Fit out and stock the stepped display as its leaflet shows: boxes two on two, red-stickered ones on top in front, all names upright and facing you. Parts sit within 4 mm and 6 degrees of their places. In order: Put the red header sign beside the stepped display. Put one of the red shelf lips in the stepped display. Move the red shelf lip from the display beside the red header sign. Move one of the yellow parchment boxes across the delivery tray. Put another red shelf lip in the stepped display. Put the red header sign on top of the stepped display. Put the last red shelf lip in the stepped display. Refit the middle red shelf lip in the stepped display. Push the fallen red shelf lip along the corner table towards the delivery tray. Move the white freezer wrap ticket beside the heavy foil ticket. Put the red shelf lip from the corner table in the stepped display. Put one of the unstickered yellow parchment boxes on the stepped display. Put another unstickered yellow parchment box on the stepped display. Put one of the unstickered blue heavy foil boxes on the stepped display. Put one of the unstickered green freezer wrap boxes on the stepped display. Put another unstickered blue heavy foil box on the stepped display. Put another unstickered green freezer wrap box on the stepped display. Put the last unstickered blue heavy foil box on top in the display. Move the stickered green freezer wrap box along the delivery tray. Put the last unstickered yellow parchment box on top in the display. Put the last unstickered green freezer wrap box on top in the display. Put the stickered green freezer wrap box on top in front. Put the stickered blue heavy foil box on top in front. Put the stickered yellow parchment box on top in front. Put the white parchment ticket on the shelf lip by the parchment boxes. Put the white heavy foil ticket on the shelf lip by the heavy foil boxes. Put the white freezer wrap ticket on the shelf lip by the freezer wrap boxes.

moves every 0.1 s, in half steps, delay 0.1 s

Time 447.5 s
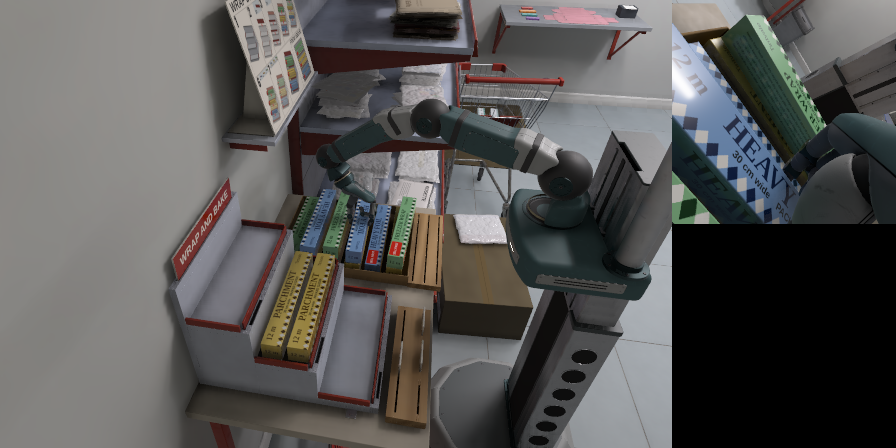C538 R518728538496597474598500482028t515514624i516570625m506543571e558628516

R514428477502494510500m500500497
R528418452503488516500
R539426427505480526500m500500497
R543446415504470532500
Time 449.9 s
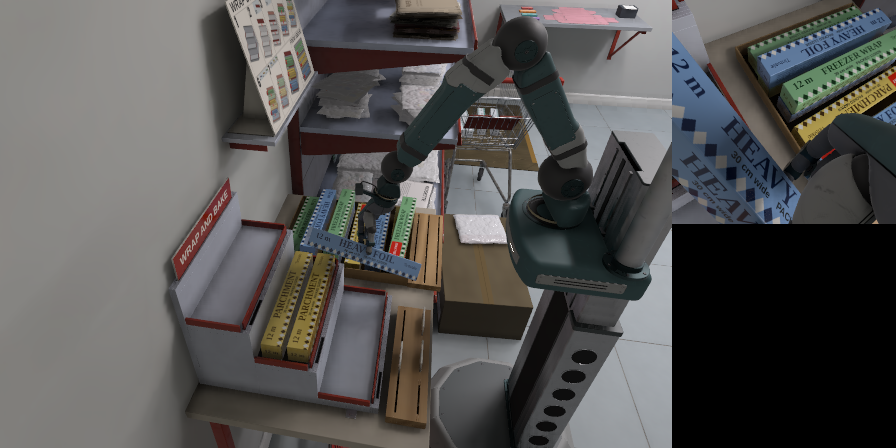C538 R515699471490581443464551578028t515514624i515571626m507545562e588572477

R486498448514450522500
R486500448517450523500
R488500449517450523500
R488502449519450523500
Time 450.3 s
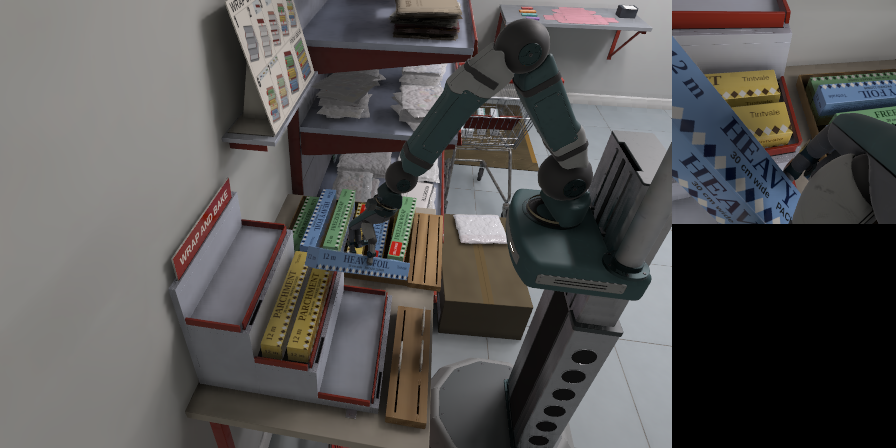C538 R513699461497586450431535563028t515514624i515571626m507545562e587573473

R488504449519452523500
R490506449519454523500
R490512449519454523500
R493520452519458523500
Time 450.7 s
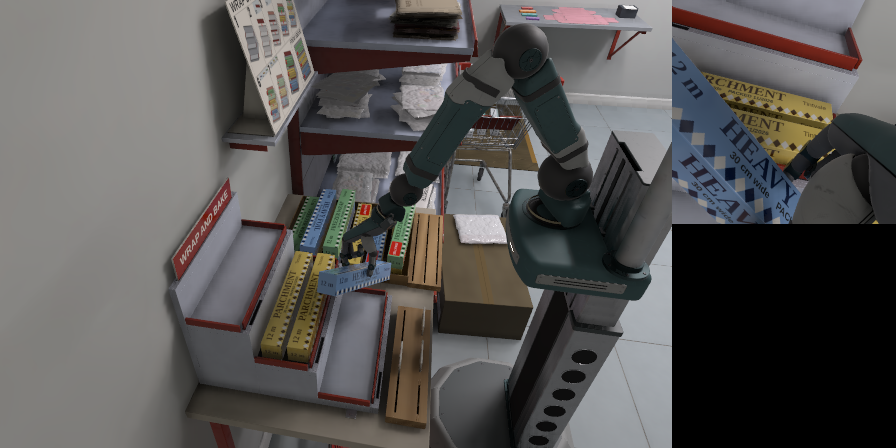C538 R510700452498592462409514539028t514514624i515570626m507545562e584574469

R495528462516468519500
R497532474510478512500
R499522486505490505500
hold
